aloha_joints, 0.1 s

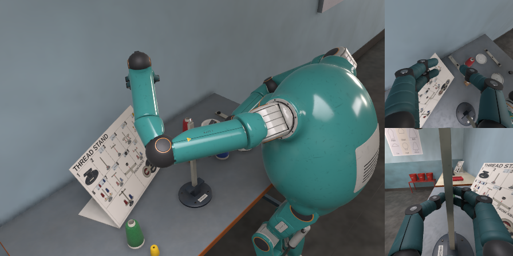R joints 66 13 -80 96 122 7 21, 291 305 227, 1 100 -1, 100 -1 0, 8, tips 0 -12 145, 12 12 146, -12 13 146. L joints 58 81 -15 104 -86 73 -90, 542 301 433, 57 -41 -71, -59 -81 0, 40, tips 0 29 145, 12 -28 147, -12 -27 146. Torso joints 470. Base. Camera -401 975 1088, 57 -55 -61, -73 -69 -5
[1.010, 1.410, -0.255, 1.811, -1.493, 1.282, -1.562, 0.32, 0.000, 0.029, 0.145, 0.012, -0.028, 0.147, -0.012, -0.027, 0.146, 1.144, 0.227, -1.400, 1.678, 2.135, 0.120, 0.372, 0.06, 0.000, -0.012, 0.145, 0.012, 0.012, 0.146, -0.012, 0.013, 0.146, 0.470, 0.000, 0.000, 0.000]

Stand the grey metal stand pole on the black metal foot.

[1.010, 1.410, -0.255, 1.812, -1.493, 1.282, -1.562, 0.32, 0.000, 0.029, 0.145, 0.012, -0.028, 0.147, -0.012, -0.027, 0.146, 1.139, 0.225, -1.396, 1.676, 2.131, 0.115, 0.372, 0.00, 0.000, 0.013, 0.131, 0.012, -0.010, 0.134, -0.012, -0.010, 0.134, 0.471, 0.000, 0.000, 0.000]
